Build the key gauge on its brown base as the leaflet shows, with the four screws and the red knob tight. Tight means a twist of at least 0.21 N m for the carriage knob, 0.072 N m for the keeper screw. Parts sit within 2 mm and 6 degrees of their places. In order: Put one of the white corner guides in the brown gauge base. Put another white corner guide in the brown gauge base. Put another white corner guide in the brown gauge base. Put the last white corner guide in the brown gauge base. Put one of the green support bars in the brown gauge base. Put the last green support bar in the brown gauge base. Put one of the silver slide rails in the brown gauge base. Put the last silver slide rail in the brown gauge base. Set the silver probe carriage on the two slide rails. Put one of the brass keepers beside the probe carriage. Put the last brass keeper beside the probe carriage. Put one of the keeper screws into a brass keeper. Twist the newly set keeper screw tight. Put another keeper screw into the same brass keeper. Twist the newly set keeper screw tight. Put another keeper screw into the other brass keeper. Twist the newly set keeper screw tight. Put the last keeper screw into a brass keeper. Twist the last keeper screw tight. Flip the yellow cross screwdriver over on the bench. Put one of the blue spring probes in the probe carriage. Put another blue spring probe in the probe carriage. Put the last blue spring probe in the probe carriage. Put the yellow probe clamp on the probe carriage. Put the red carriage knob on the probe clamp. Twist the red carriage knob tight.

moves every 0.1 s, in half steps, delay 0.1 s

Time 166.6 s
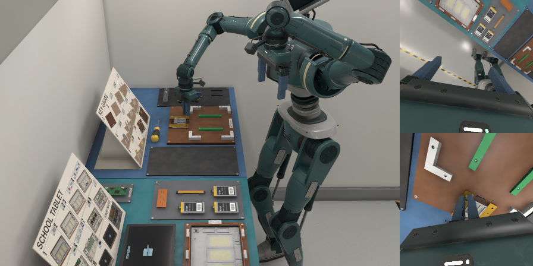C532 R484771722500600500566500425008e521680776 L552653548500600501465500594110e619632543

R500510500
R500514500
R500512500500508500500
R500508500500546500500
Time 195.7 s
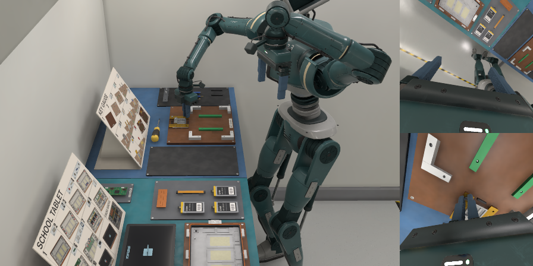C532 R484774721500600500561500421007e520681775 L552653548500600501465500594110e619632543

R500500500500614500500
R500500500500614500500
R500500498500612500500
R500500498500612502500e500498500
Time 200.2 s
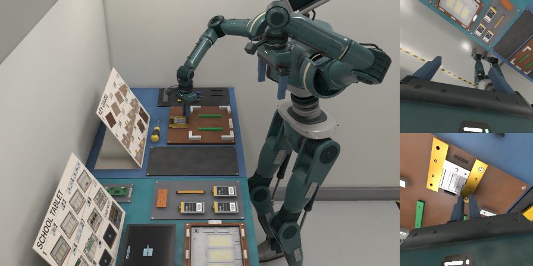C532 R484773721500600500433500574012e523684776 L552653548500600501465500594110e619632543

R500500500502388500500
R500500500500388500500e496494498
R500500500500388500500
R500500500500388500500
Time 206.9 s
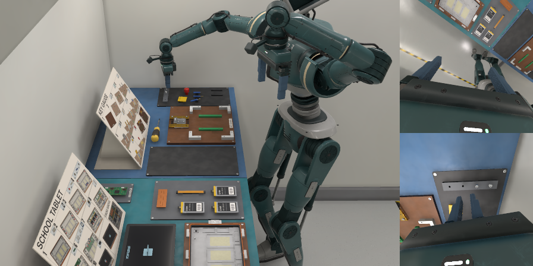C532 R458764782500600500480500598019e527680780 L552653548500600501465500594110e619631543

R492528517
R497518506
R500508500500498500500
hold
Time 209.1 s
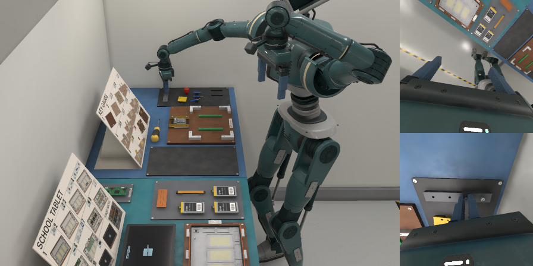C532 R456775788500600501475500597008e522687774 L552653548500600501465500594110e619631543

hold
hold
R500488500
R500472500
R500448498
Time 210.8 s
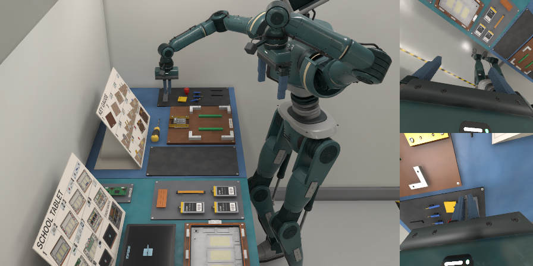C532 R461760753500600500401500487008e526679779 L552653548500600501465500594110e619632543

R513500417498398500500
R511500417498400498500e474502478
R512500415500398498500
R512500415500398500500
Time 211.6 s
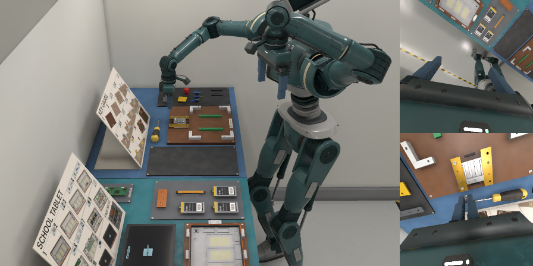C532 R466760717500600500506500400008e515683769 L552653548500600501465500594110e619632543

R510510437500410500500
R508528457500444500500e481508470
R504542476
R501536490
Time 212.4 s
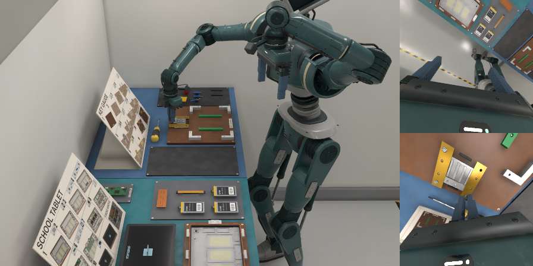C532 R468768702500600500563500422008e509687759 L552653548500600501465500594110e619632543

R500500502
hold
hold
hold
R496504498
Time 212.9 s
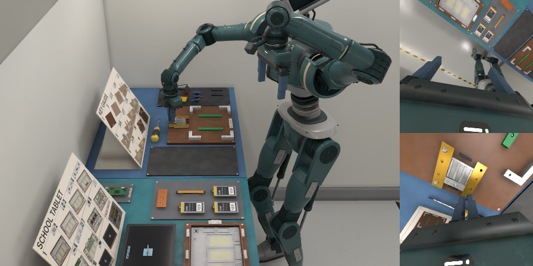C532 R468768702500600500563500422008e509687759 L552653548500600501465500594110e619632543

R494506495
R495508493
R496508496
R498508498
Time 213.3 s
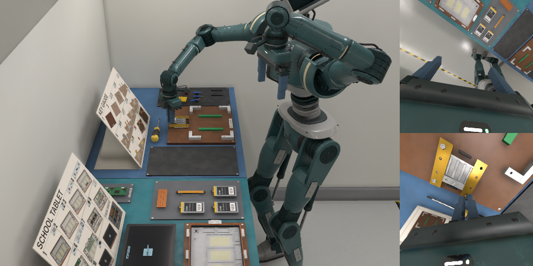C532 R467770701500600500563500422008e509688758 L552653548500600501465500594110e619632543

R500506500
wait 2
R500504500
R498502498
R498502500
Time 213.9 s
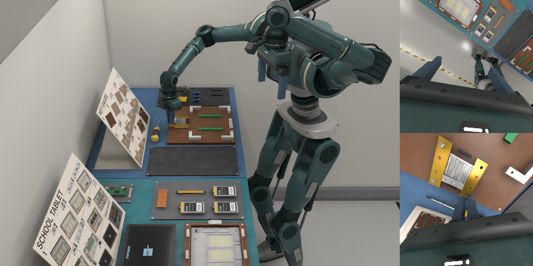C532 R467770701500600500563500422008e508688758 L553653548500600501465500594110e619632543

R500502502
R502502504
R502502504
R504502502
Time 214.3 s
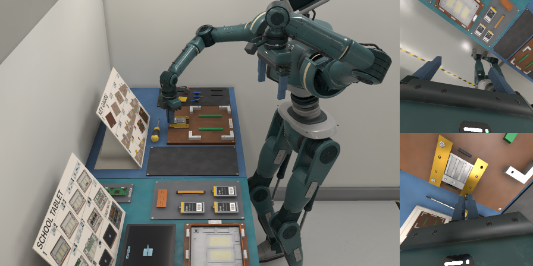C532 R467770701500600500563500422008e508688758 L552653548500600501465500594110e619632543

R504502500
R504502498
R502502496
R500502496
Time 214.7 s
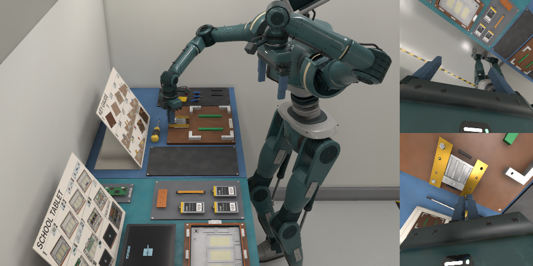C532 R468770701500600500563500422008e509688758 L552653548500600501465500594110e619632543

R496502498
hold
R496500500
R496500502
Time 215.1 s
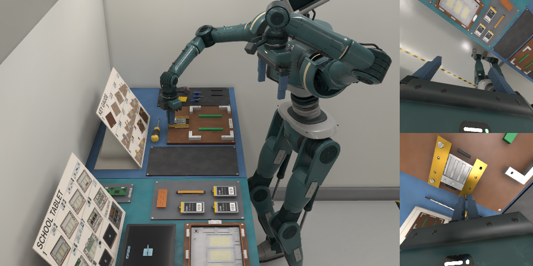C532 R467771701500600500563500422008e508689757 L552653548500600501465500594110e619632543

R496500504
R498500504
R500502502
hold
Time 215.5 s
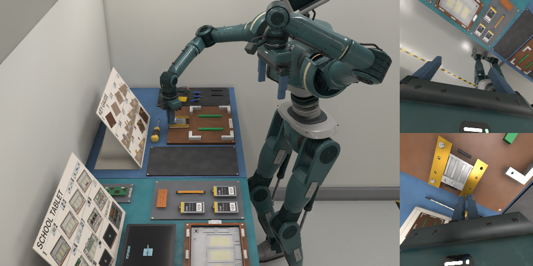C532 R467771701500600500563500422008e508689757 L552653548500600501465500594110e619632543

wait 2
R500504500
R500506500
R500508500
R502510500
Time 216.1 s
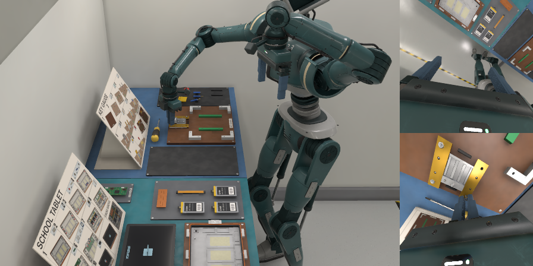C532 R467772701500600500563500422008e508689757 L552653548500600501465500594110e619632543

R502510500
R500508500500508500500
R500504500500544500500
R500504500500586500500
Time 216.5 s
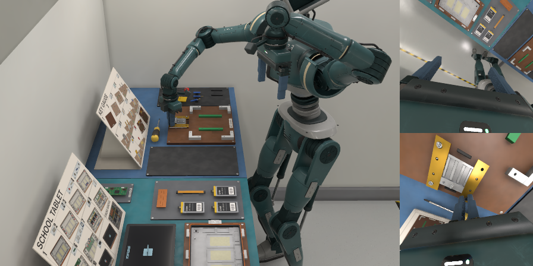C532 R467773701500600500561500421008e509690757 L552653548500600501465500594110e619632543

R500504500500608500500
R500504500500612500500
R500504500500614500500e500504498
R500504500500612500500
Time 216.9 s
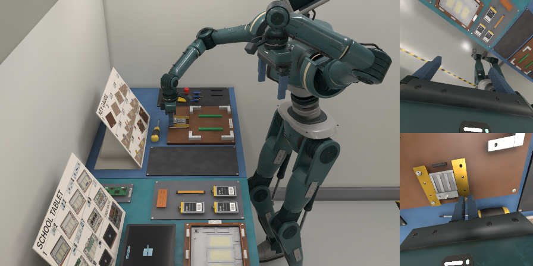C532 R467773701500600500496500400008e509692757 L553653548500600501465500594110e619632543

R500504498500614500500
R500504498500612500500
R500504498500612500500
R500504498500612500500e502504500
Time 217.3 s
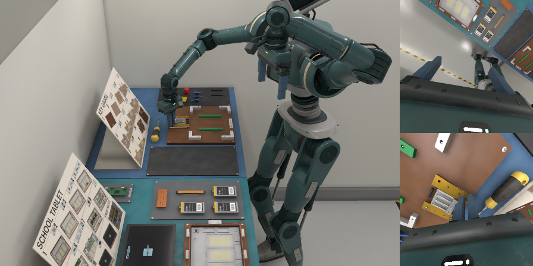C532 R467773701500600500424500435008e510693758 L553653548500600501465500594110e619632543

R500504498500612500500
R500504498500614500500
R500504498500614500500
R498504498500614500500
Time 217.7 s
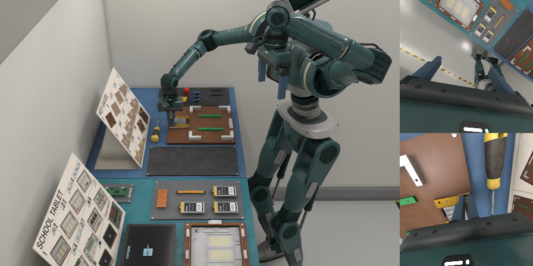C532 R468773701500600500400500510008e510694758 L553653548500600501465500594110e619632543

R498504498500612502500
R498504498500612502500e502506500
R498504498500612502500
R498504498498612500500
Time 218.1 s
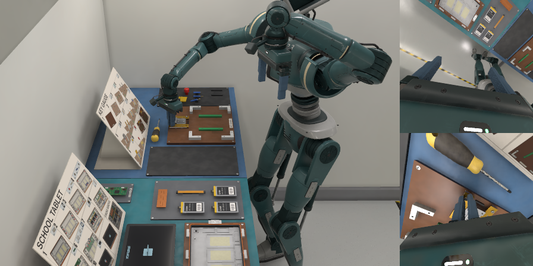C532 R468773701500600501439499579008e511696758 L553653548500600501465500594110e619632543

R498504498498612502500
R498504500500614502500
R498504500500614500500e502506498
R498504500500614500500
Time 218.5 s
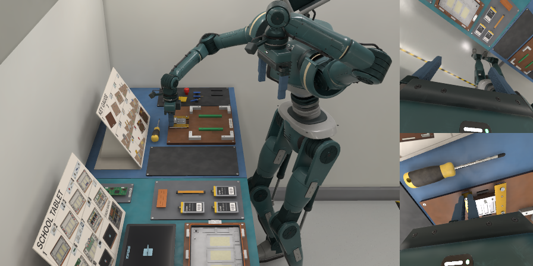C532 R468773701500600500516500599008e512699758 L553653548500600501465500594110e619632543

R498504500500612502500
R498502500500614502500
R498504500500612502500
R498504500500612500500e504510498
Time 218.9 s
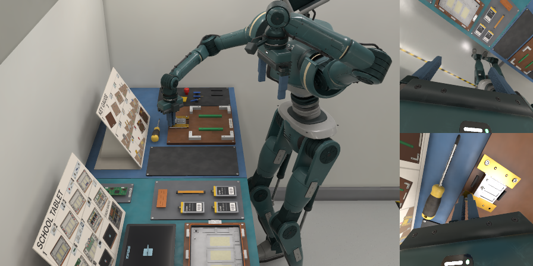C532 R468773701500600500583500556008e513700758 L553653548500600501465500594110e619632543

R500504500500614500500
R500502500500608500510
R500502500500568500504
R498502500500526502500
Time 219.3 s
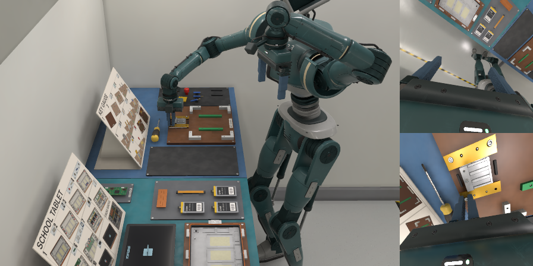C532 R468773701500600500598500479011e515703757 L552653548500600501465500594110e619632543

hold
R500500500500500500500
hold
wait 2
R500498498500454500500
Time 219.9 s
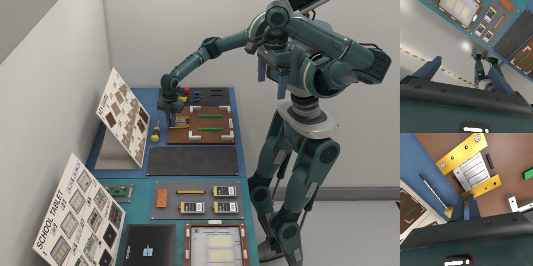C532 R467774701500600500595500468012e515703757 L552653548500600501465500594110e619632543

R500496498500408500500
R500496500500390500500e492482503
R500494502500388500500
R500496502500388500500
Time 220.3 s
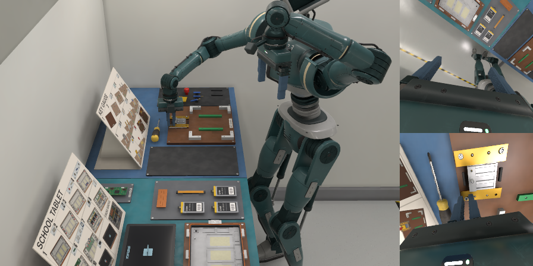C532 R467773701500600500598500520012e514701758 L552653548500600501465500594110e619632543

R500496500500390498500
R500498500500388498500
R500498500500388500500e494486499
R500500500500388500500
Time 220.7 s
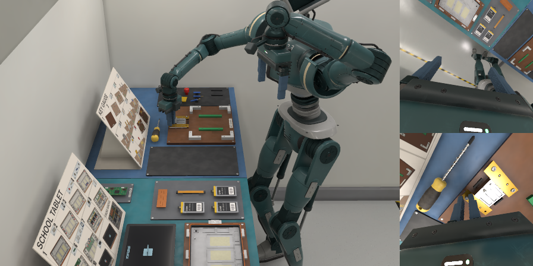C532 R467772701500600500552500585012e513699758 L552653548500600501465500594110e619632543

R500500500500388500500
R500502500500390498500
R500500500500388500500
R500500500500390500500e492486499
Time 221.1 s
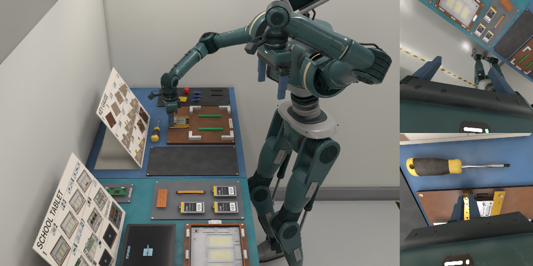C532 R467772701500600500473500596012e512697758 L552653548500600501465500594110e619632543

R500500500500388500500
R500500500500386500500
R500500500500388500500
R500498500500390500500
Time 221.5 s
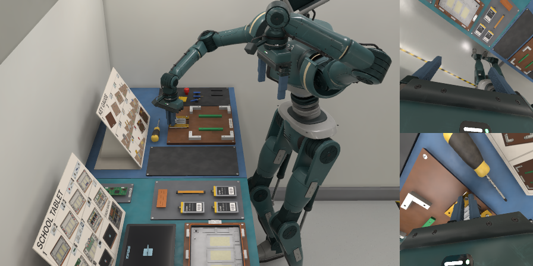C532 R467772701500600500411500546012e511695758 L552653548500600501465500594110e619632543

R500500500500388500500
R500500500500386500500
R500500500500386500500e494488497
R500500500502388500500
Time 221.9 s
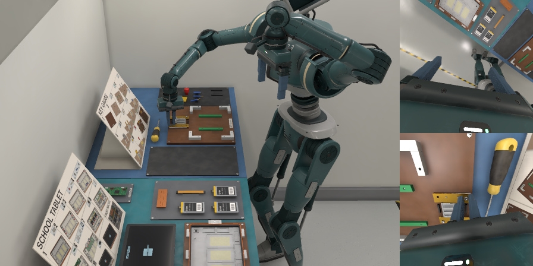C532 R467772701500600500405500467012e510694758 L552653548500600501465500594110e619632543

R498500500502390500500
R500502500500388498500
R500500500500386498500
R500502500500386500500
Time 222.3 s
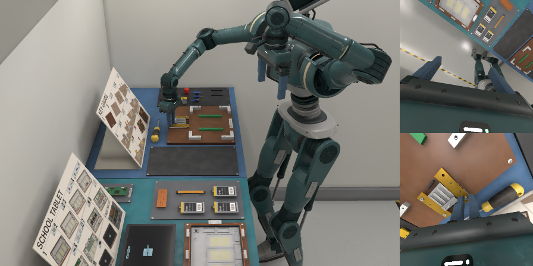C532 R467772701500600500459500409012e509692757 L552653548500600501465500594110e619632543

R500504500500390500500e496490500
R500504500500390500500
R500504500500396500500
R500502500500434500500
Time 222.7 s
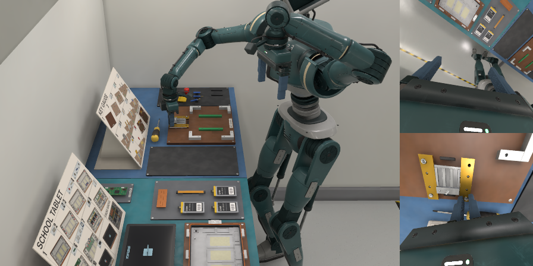C532 R467773701500600501539501408012e509690757 L552653548500600501465500594110e619632543

R500500500500476500500
hold
R500500500500500500488
hold
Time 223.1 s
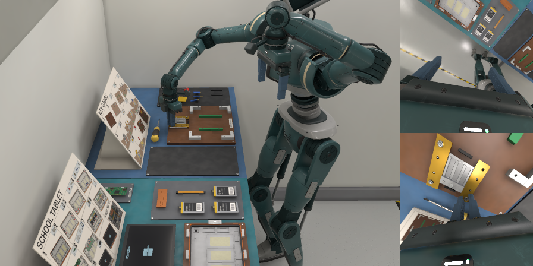C532 R467773701500600501564501423012e509690757 L552653548500600501465500594110e619632543

R500502500
hold
hold
hold
R500502500500546500500
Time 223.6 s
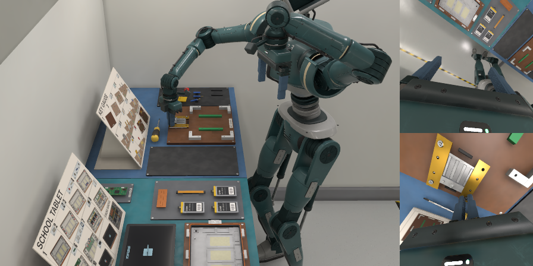C532 R467773701499600500564501423007e509690757 L552653548500600501465500594110e619632543

R500502500500590500500
R500502500498610500500e502506500
R500502500500612500500
R500502500500614500500
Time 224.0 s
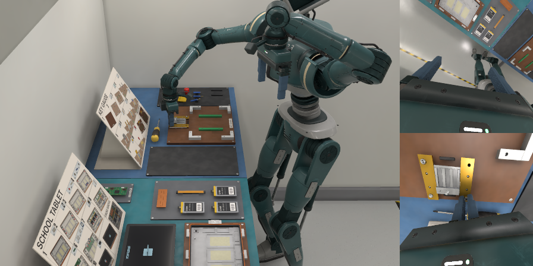C532 R467773701500600500519500402007e509691757 L552653548500600501465500594110e619632543

R500502500500614500500
R500502498500612500500e502504500
R500502498500610500500
R500502498500612500500
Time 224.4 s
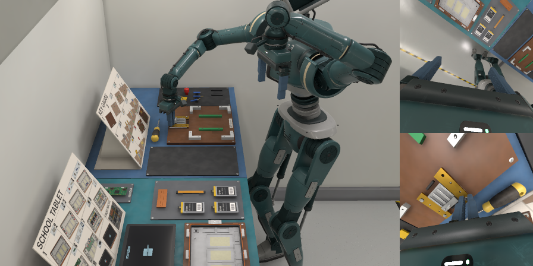C532 R467773702500600500440500420007e510693757 L552653548500600501465500594110e619632543

R500502498500612502500
R500502498500610502500e502506500
R500502498500610500500
R500502498498610500500
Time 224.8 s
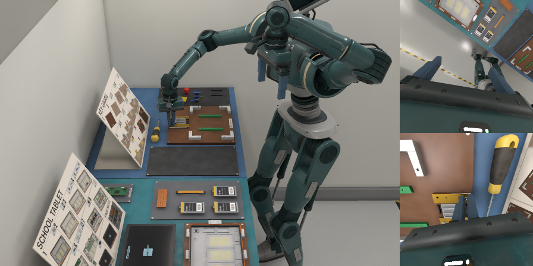C532 R468773702500600501401500490007e510694758 L553653548500600501465500594110e619632543

R498502498498612502500
R498502498500610500500
R498502498500614500500e502506498
R498502498500612502500
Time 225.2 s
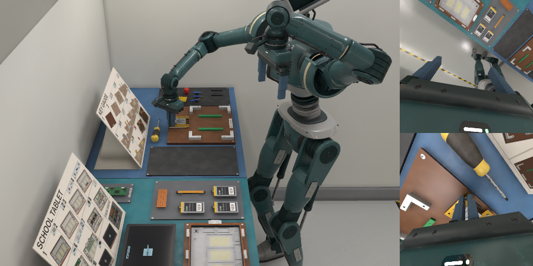C532 R468773702500600500424500565007e511696758 L553653548500600501465500594110e619632543

R498502498500612502500
R498502498500610502500
R498502498500612502500e504508500
R498502500500614502500
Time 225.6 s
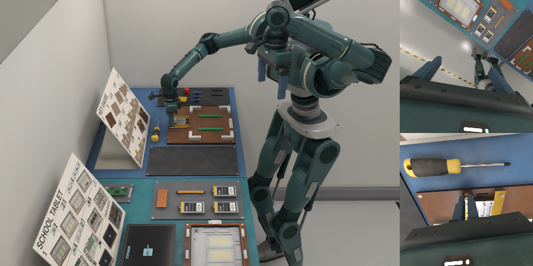C532 R468773701500600501495499600007e512698758 L553653548500600501465500594110e619632543

R498502500500610500500
R498502500500612500500
R498502500500612502500e504508500
R498502500500612502500
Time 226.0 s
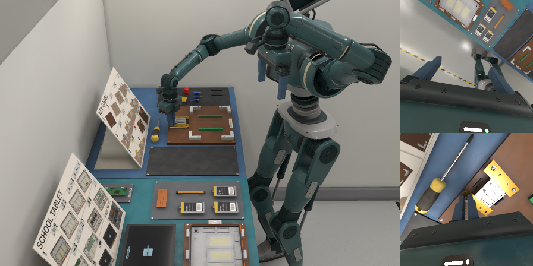C532 R468773701501600500569499572007e513700758 L553653548500600501465500594110e619632543

R498502500500612502500
R498502500500614502500
R500502500500604500510e504508498
R500502500500566500505
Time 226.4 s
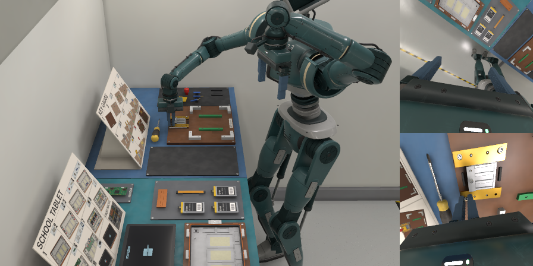C532 R468773701500600500600500498007e514703757 L552653548500600501465500594110e619632543

R500502500500524500500
hold
hold
hold
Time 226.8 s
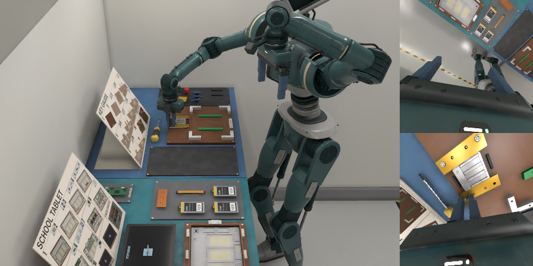C532 R468774701500600500595500469012e515703757 L552653548500600501465500594110e619632543

R500498500500454500500
R500496500500410500500
R498496500500392500500
R498496500500388500500
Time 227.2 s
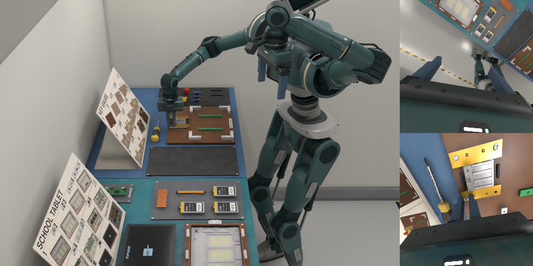C532 R468773701500600500599500510012e514702758 L552653548500600501465500594110e619632543

R500496502500388500500e494484503
R500496502500388500500
R500498500500388500500
R500500498500386500500
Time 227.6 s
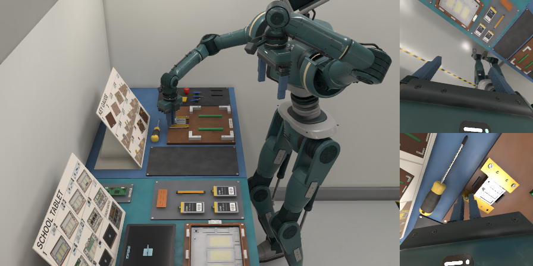C532 R467772701500600500561500579012e513699758 L552653548500600501465500594110e619632543

R500500500500388498500
R500500500500388498500e492486499
R500500500500388500500
R500500500500386500500
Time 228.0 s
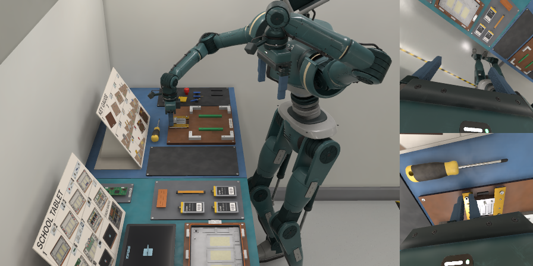C532 R467772701500600500484500599012e512697758 L552653548500600501465500594110e619632543

R500500500500388500500
R500500500500390500500
R500500500500388500500
R500500500500388500500e494486499
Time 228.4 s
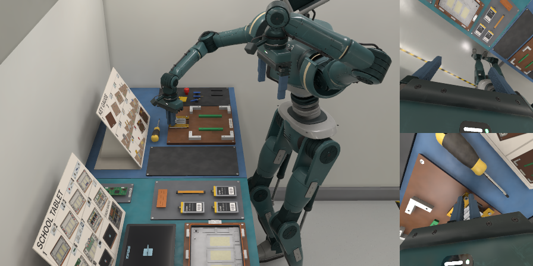C532 R467772701500600500417500556012e511696758 L552653548500600501465500594110e619632543

R500500500500388500500
R500498500500390500500
R500500500500388498500
R500500500500386500500
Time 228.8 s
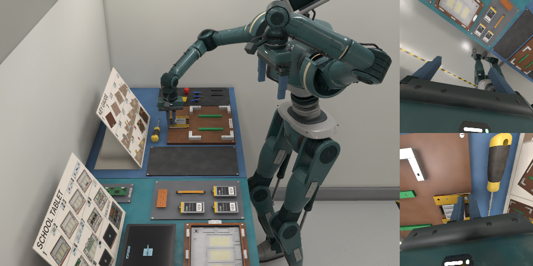C532 R467772701500600500402500478012e510694758 L552653548500600501465500594110e619632543

R500500500500388500500
R500500502500390500500e494488497
R500502500500388500500
R500502500500388500500
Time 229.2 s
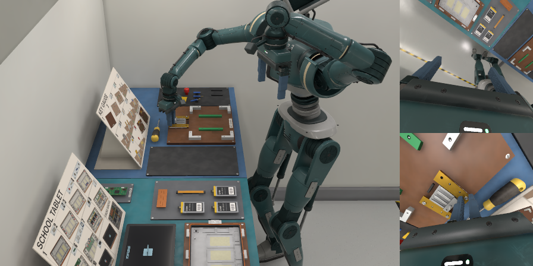C532 R467772701500600500450500413012e510692758 L552653548500600501465500594110e619632543

R500504500500390500500
R500504500500388500500
R500504500500388500500
R500504500500394500500e494490497
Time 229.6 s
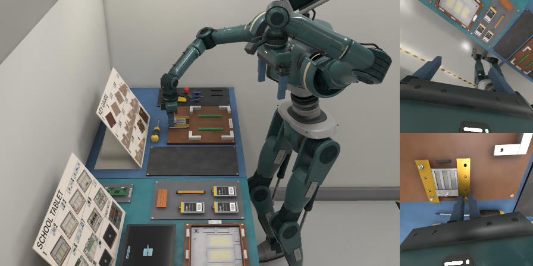C532 R468773701500600500529500404012e509691757 L552653548500600501465500594110e619632543

R500502500500434500500
R500500500500476500500
R500500500500496500500
R500500500500500500488
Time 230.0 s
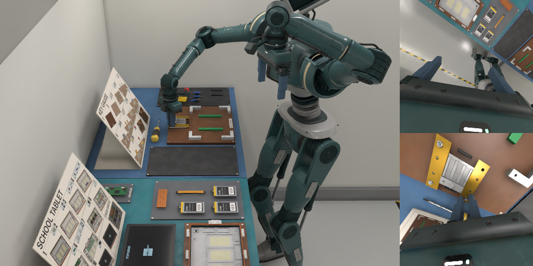C532 R468774701500600500564500423012e508690757 L552653548500600501465500594110e619632543

hold
R500500500
hold
hold
hold
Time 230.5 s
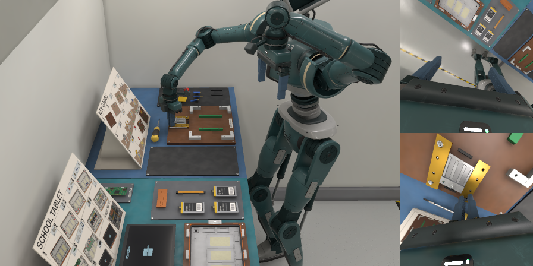C532 R467774701500600500564500423008e508690757 L552653548500600501465500594110e619632543

R500500500500546500500
R500500500500590500500
R500500500500608500500
R500500500500612500500
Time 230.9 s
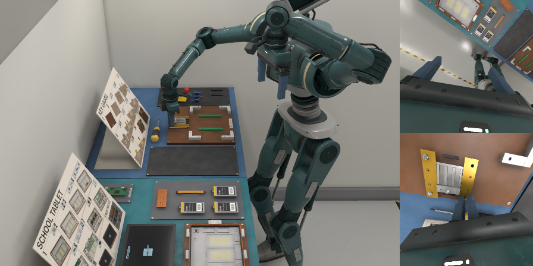C532 R467774701500600500527500404008e509691757 L552653548500600501465500594110e619632543

R500500500500612500500
R500500500500610500500e500500500
R500500498500610500500
R500500498500612502500
